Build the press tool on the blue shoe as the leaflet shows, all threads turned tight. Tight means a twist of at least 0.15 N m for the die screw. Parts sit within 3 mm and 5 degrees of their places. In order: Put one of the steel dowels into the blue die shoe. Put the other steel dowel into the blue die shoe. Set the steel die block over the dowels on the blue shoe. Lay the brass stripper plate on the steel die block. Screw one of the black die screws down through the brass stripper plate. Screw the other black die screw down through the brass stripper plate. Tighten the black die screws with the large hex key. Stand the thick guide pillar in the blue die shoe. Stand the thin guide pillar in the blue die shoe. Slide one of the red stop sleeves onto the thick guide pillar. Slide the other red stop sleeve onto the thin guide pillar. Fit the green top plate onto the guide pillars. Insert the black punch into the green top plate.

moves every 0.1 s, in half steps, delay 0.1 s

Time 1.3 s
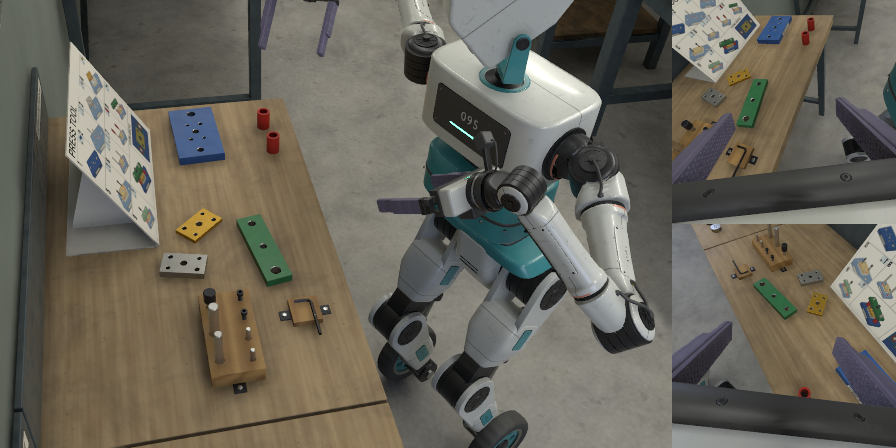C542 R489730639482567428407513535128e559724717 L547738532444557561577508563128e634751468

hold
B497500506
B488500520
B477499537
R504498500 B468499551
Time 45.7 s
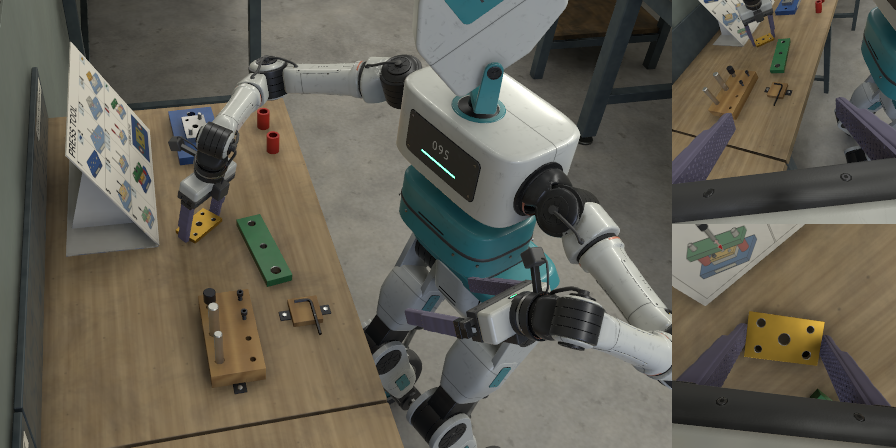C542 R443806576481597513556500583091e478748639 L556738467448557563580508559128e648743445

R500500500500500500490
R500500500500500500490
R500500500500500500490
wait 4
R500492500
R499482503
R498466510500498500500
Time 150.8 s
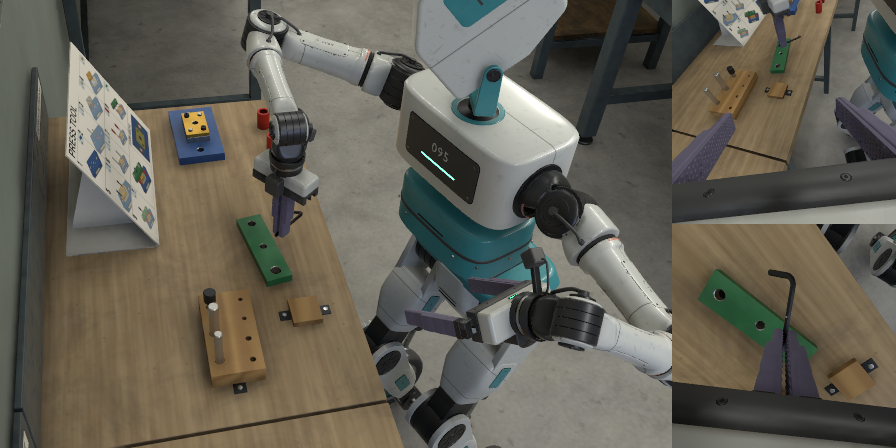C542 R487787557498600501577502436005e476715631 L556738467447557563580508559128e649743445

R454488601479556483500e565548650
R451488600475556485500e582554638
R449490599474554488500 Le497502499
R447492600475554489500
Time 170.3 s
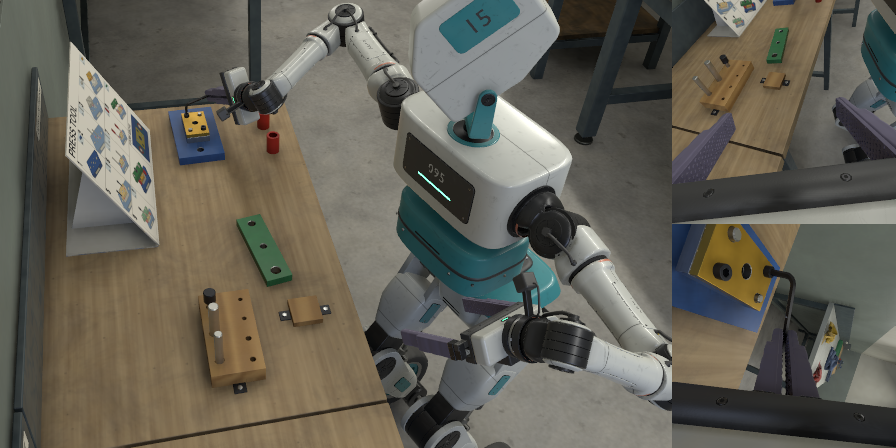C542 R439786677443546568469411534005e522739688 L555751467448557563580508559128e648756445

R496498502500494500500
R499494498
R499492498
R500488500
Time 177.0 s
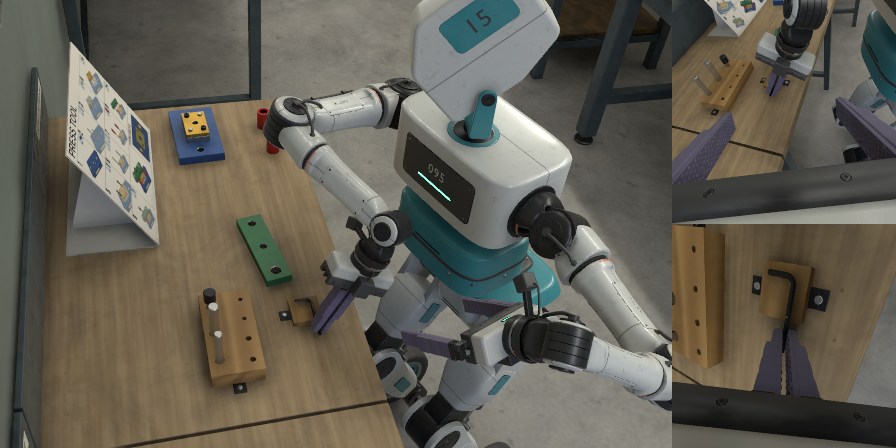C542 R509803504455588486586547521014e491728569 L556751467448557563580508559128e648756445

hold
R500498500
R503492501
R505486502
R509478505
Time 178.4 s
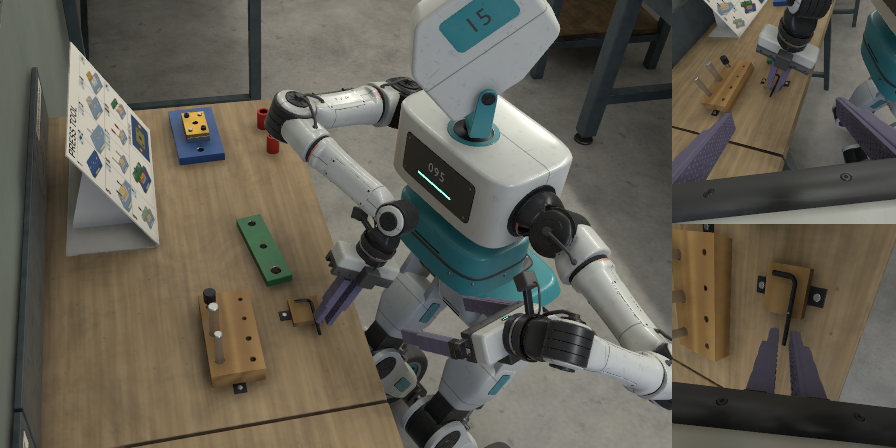C542 R511797505455588486586547521014e492725569 L556749467448557563580508559128e648755445

R500450500e500456500 L500450500e495458498
R500450500e500454500 L500450500e497456497
R500456500e500456500 L500456500e500456500
R500458500e500456500 L500456500e500456500
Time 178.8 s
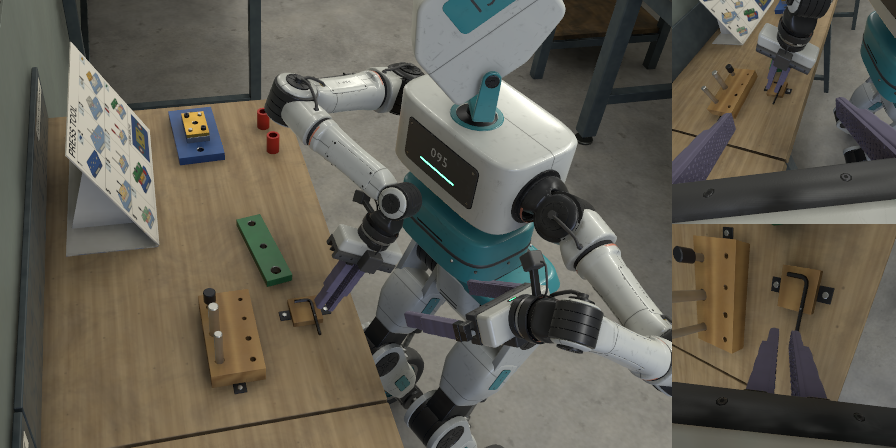C542 R511786505455588486586547521014e492715569 L556739467448557563580508559128e647747445

R500456500e500456500 L500454500e500456500
R500458500e500458500 L500458500e500458500
R500468500e499464498 L500470500e505460502
R500484500e499478498 L500484500e506474504
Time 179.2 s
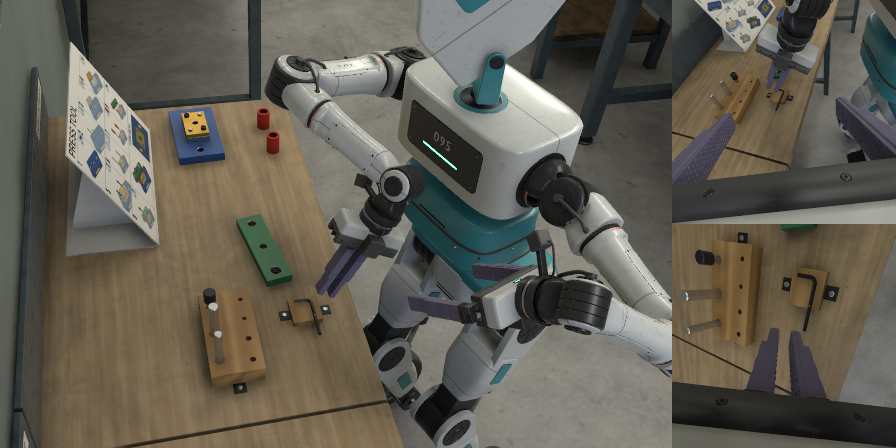C542 R511777505455588486586547521014e492706569 L556729467448557563580508559128e647737445

Le503488501
hold
hold
L500498500
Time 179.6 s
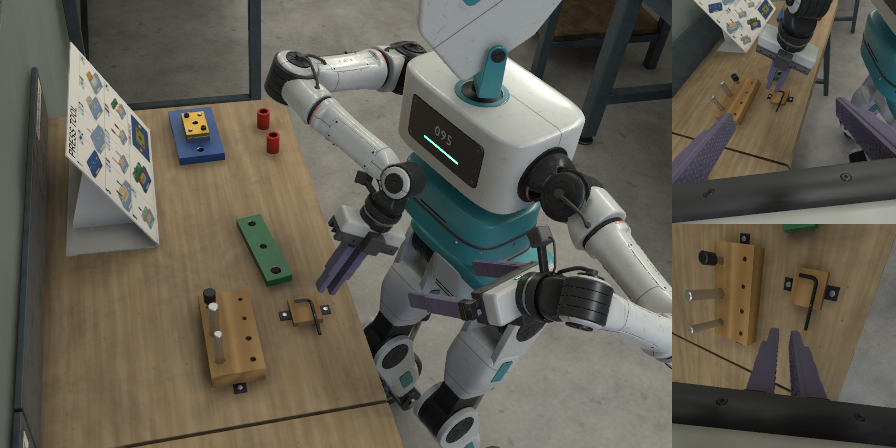C542 R511776505455588486586547521014e492703569 L556728467448557563580508559128e648734445

hold
R496500500502506499500
R492500502502516499500
R488498503504532498500
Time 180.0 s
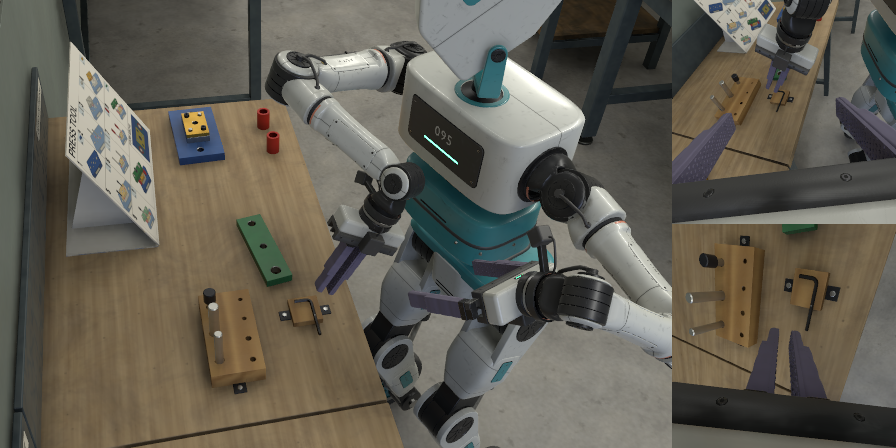C542 R510776505455588488587547518014e492703569 L556728467448557563580508559128e648733445

R482496504505548496504 L500500500
R476496505506562493500
R472496506507572490506e526494475
R473496504506578489500e528494474
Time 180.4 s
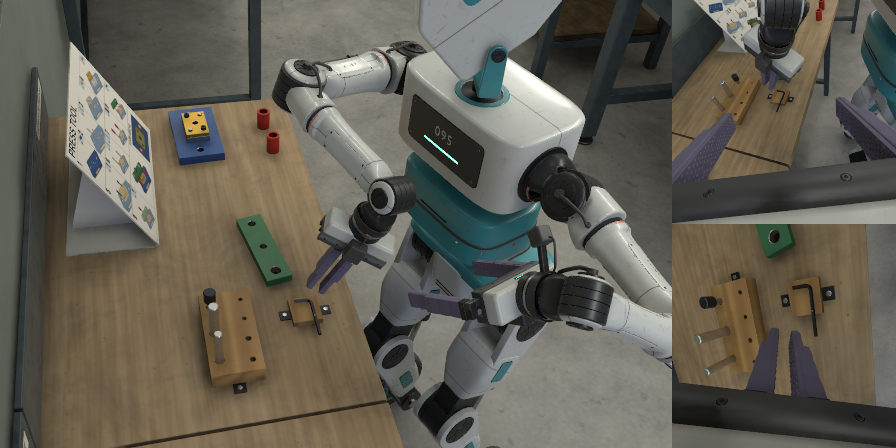C542 R506775506458590510589543484020e495705564 L556728467448557563580508559128e648733445

R474494501504580489500
R476496500501578488500
R476496500499578487504
R477494498497578488500 L500500500
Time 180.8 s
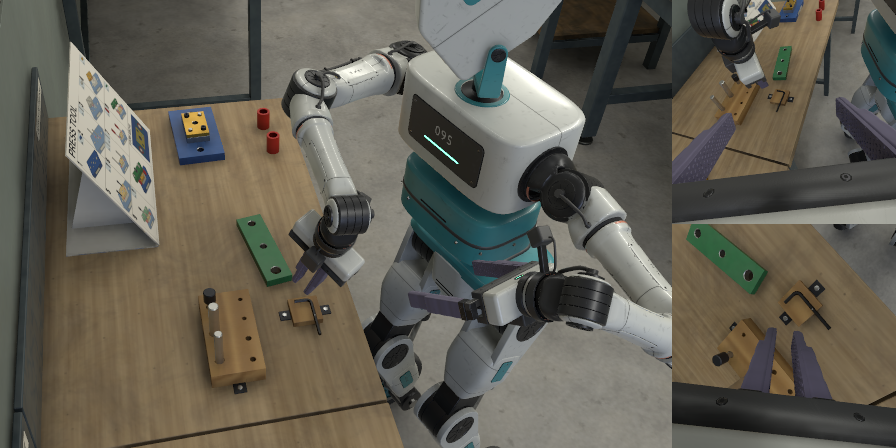C542 R500774506480593532568536436024e500706559 L556728467448557563580508559128e649733445

R475494494497578488500
R474494492495578489500
R476496491493578490505
R475496489492578493500
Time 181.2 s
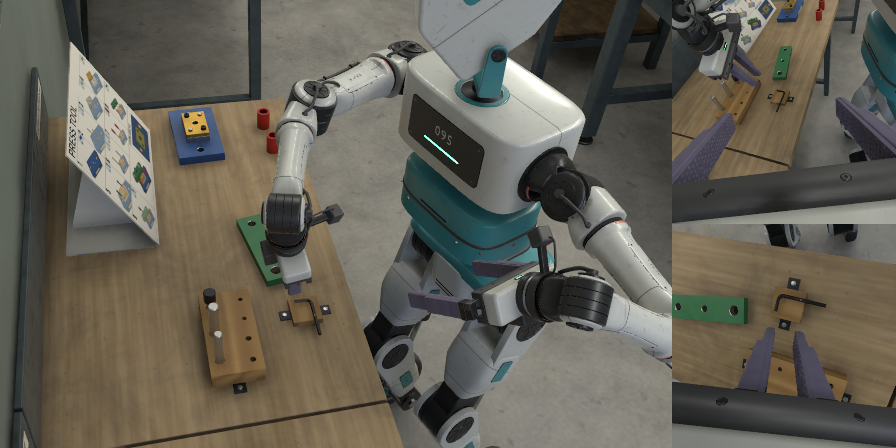C542 R495773505509594532522530407029e501711557 L556728466448557563580508559128e649733445

R474496488490576493500
R474494486489576494500
R470494483489578494504
R468494484487578495500
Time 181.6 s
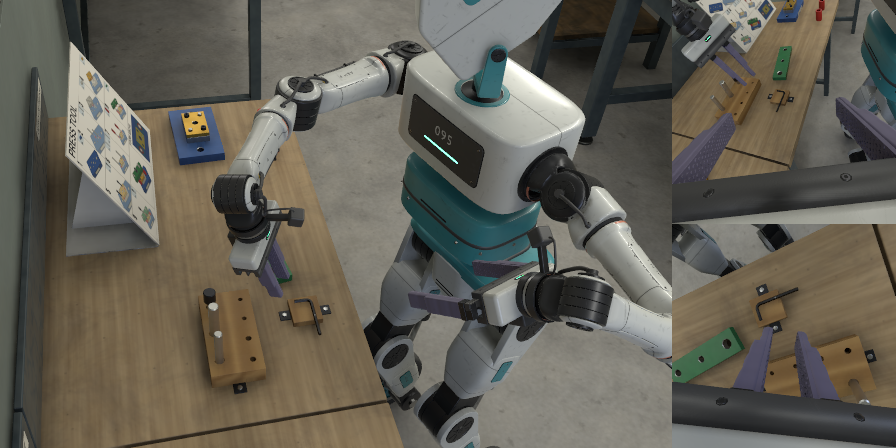C542 R489772502528595514468523408033e494713563 L556728467448557563580508559128e649733445

R468494484488578497500
R466494483487578500500
R463494482487576500504
R461492483486576502500e466486575
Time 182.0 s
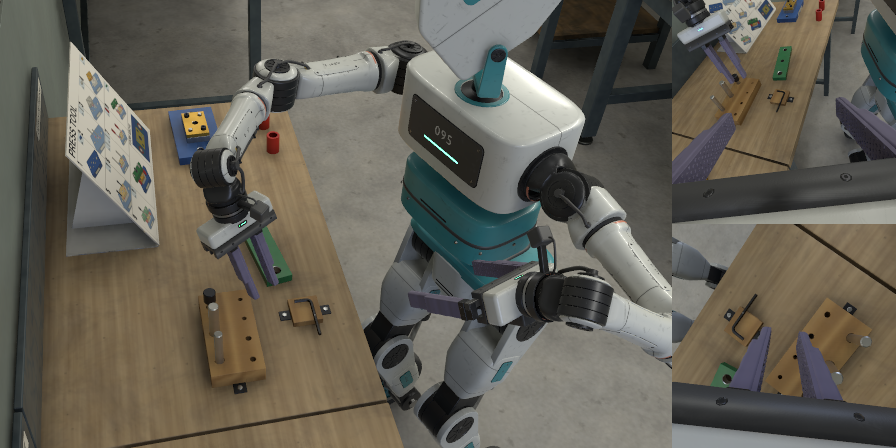C542 R482771498530595486422516440037e483713577 L556728467448557563580508559128e649733445

R460492485486578504500
R457494489489578505500
R456494490490578507504
R455492488491576509500
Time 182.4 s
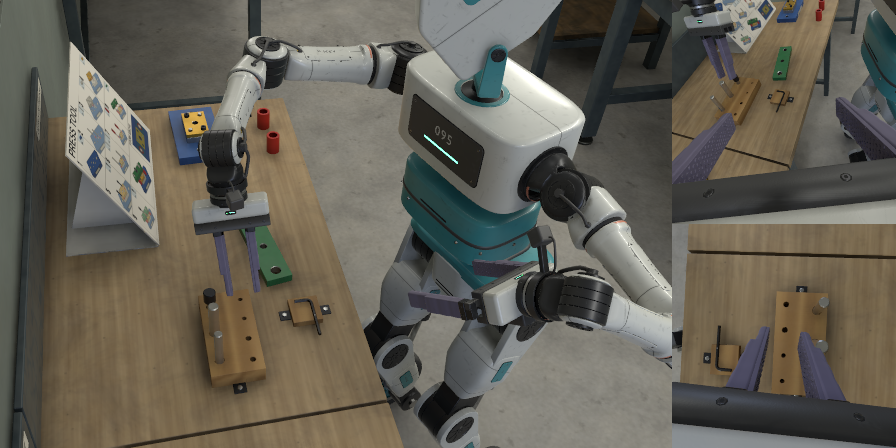C542 R473769495512593465401509492041e478710592 L556728467448557563580508559128e648733445

R456492490492576510500
R457496493494574511500
R461502496496568511503
R467508500497554508500
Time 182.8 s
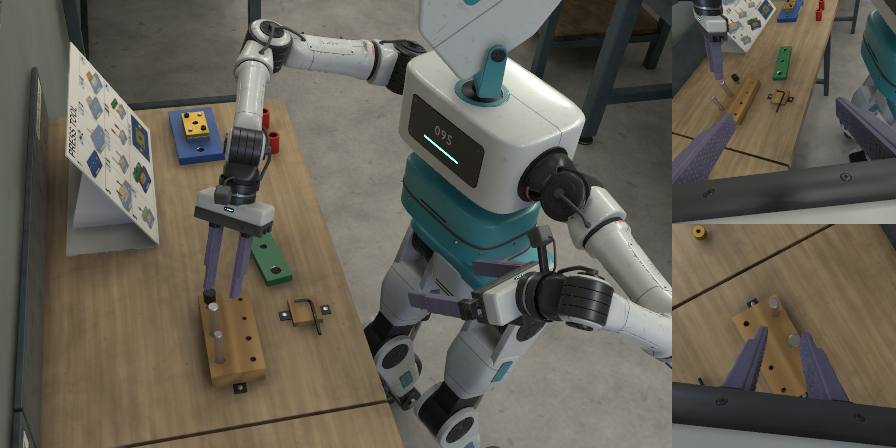C542 R463768493483591461411503546044e478703595 L556728467448557563580508559128e648733445

R476514500499540507500
R485516500500526504500
R494514501
R498512501
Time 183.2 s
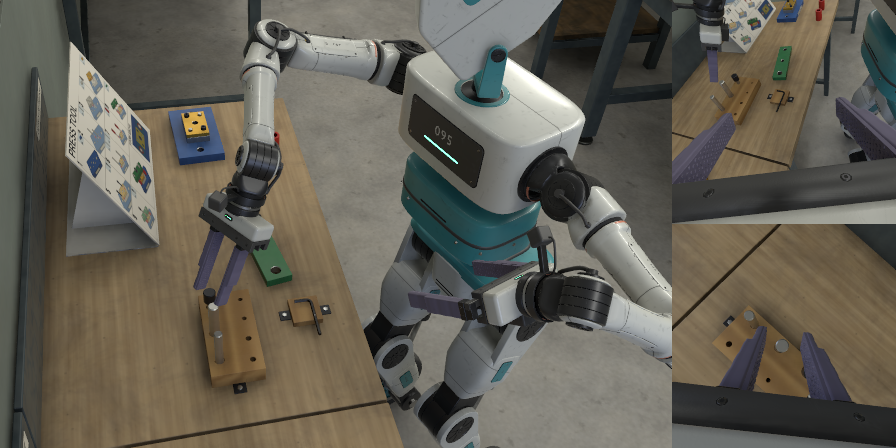C542 R459771493469589467426500568044e481700590 L556728467448557563580508559128e648733445

R500506500500500500500
hold
hold
R500506500
R500512500
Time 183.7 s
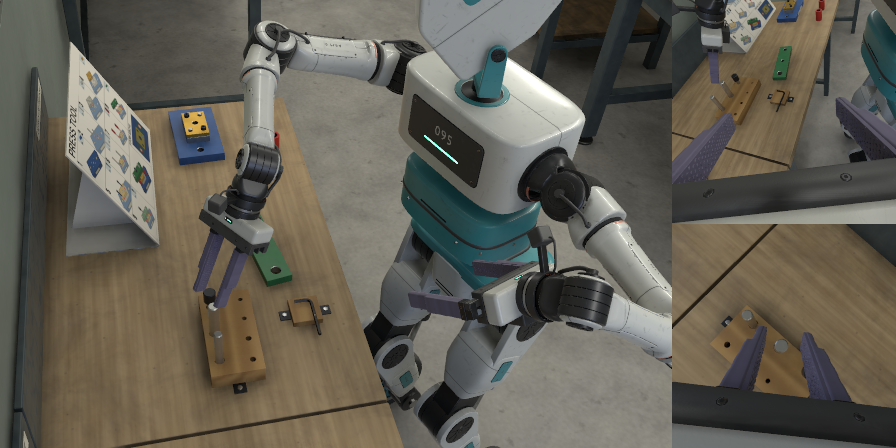C542 R459772493469589467426500568044e480701590 L556728467448557563580508559128e648733445

R500522500
R502530499
R500536500
R500538500e498512496
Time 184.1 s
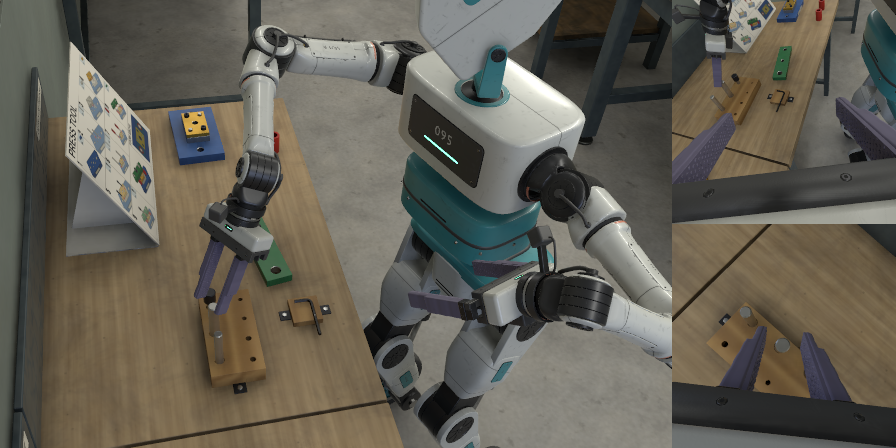C542 R459778493469589467426500568044e480703590 L556728467448557563580508559128e648733445

R501538502e498510496
R500534500
R500526500
R500516500
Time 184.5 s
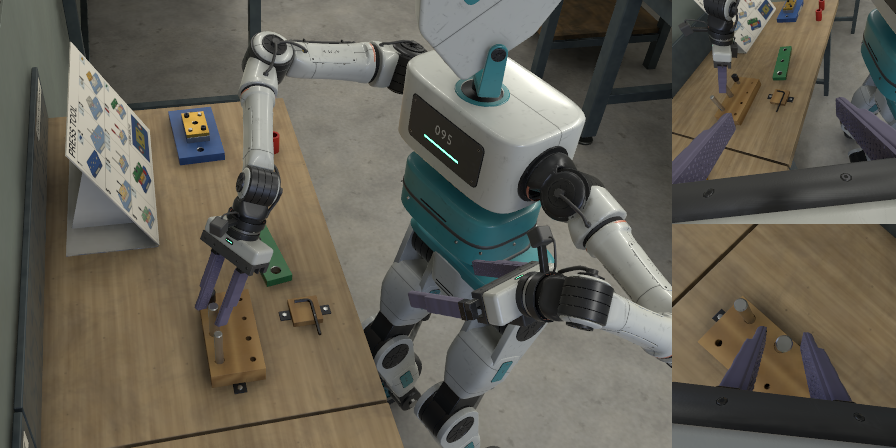C542 R459786493469589467426500568044e480706589 L556728467448557563580508559128e649733445

R500506500
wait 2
R500500500500500500460
R500500500500500500460
R500500500500500500460
hold
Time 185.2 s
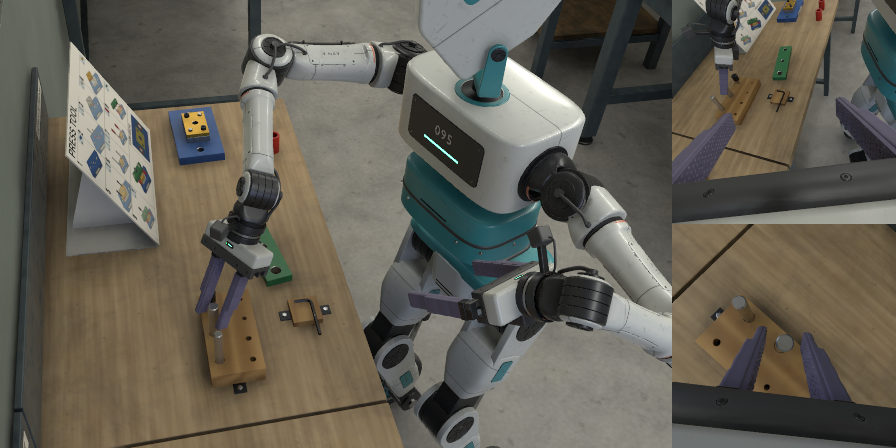C542 R459787493469589467426500568044e479707588 L556728467448557563580508559128e649733445

R500500500500500500460
hold
hold
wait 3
R500492500
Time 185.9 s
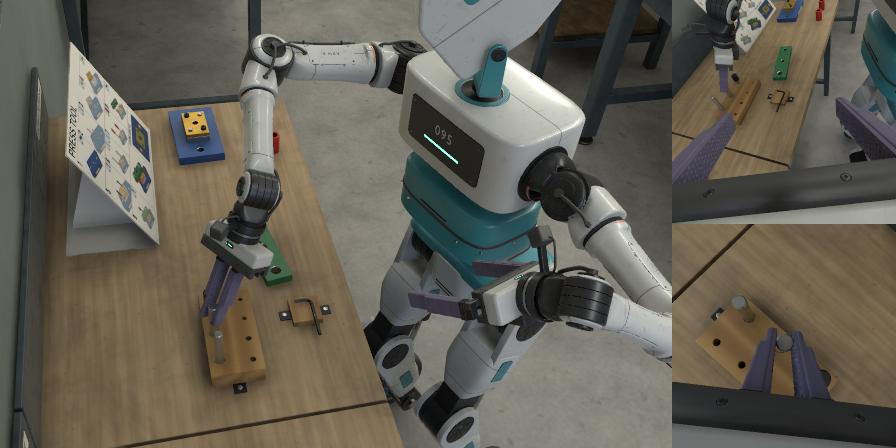C542 R459787493469589467426500568019e479707588 L556728467448557563580508559128e649733445

R500484500
R500468500
R500456500
R502444499
